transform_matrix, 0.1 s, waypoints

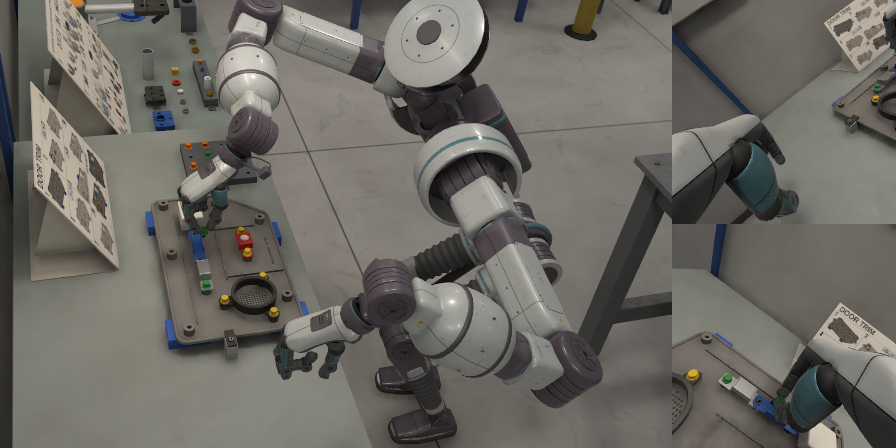R 691 191 138, -1 -1 -100, 98 21 -1, 2, tips 21 41 153, 24 71 155, 9 55 80. L 518 665 194, 1 -1 -100, -100 2 -1, 29, tips 22 -24 153, 22 -93 155, 9 -54 92. Base. Camera 717 1616 1348, -17 -75 -64, -98 14 10
right matrix: -0.206 0.978 -0.010 0.691 0.978 0.206 -0.010 0.191 -0.008 -0.012 -1.000 0.138; gripper: 0.002; thumb: 0.021 0.041 0.153; index: 0.024 0.071 0.155; middle: 0.009 0.055 0.080
left matrix: -0.024 -1.000 0.008 0.518 -1.000 0.024 -0.011 0.665 0.010 -0.008 -1.000 0.194; gripper: 0.029; thumb: 0.022 -0.024 0.153; index: 0.022 -0.093 0.155; middle: 0.009 -0.054 0.092
base: 0.000 0.000 0.000

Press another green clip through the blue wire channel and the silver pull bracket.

right matrix: -0.225 0.974 -0.004 0.699 0.974 0.225 -0.001 0.210 0.000 -0.004 -1.000 0.118; gripper: 0.000; thumb: 0.022 0.047 0.151; index: 0.025 0.065 0.153; middle: 0.009 0.055 0.079
left matrix: -0.024 -1.000 0.009 0.518 -1.000 0.024 -0.012 0.664 0.011 -0.010 -1.000 0.193; thumb: 0.021 -0.024 0.153; index: 0.022 -0.092 0.154; middle: 0.009 -0.054 0.093
base: 0.001 0.000 0.000
